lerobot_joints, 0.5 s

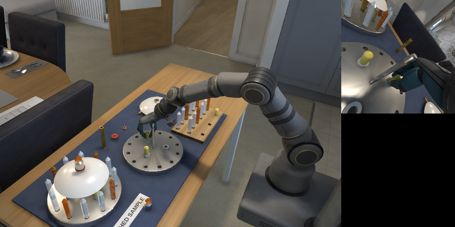R joints -22 36 -27 93 61 29 -65, 595 66 889, 1 0 -100, 93 37 1, 9, tips 13 29 104, 21 48 105, 6 52 105. Torso joints 509. Base. Camera 143 774 1607, 36 -72 -59, -88 -47 4
{"j1.pos": -22.4, "j2.pos": 35.8, "j3.pos": -26.6, "j4.pos": 93.3, "j5.pos": 60.8, "j6.pos": 28.9, "j7.pos": -65.2, "grip.pos": 11, "thumb_x.pos": 13.3, "thumb_y.pos": 29.1, "thumb_z.pos": 104.0, "index_x.pos": 20.8, "index_y.pos": 48.4, "index_z.pos": 105.0, "middle_x.pos": 6.0, "middle_y.pos": 52.0, "middle_z.pos": 104.6, "t1.pos": 509.3, "forward.pos": 0.0, "left.pos": 0.0, "turn_left.pos": 0.0}

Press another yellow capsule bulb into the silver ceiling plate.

{"j1.pos": -22.8, "j2.pos": 35.8, "j3.pos": -27.1, "j4.pos": 93.1, "j5.pos": 59.7, "j6.pos": 29.5, "j7.pos": -63.9, "grip.pos": 0, "thumb_x.pos": 16.2, "thumb_y.pos": 53.6, "thumb_z.pos": 93.1, "index_x.pos": 17.7, "index_y.pos": 36.3, "index_z.pos": 100.1, "middle_x.pos": 4.9, "middle_y.pos": 39.6, "middle_z.pos": 99.0, "t1.pos": 508.4, "forward.pos": -0.1, "left.pos": -0.1, "turn_left.pos": 0.0}
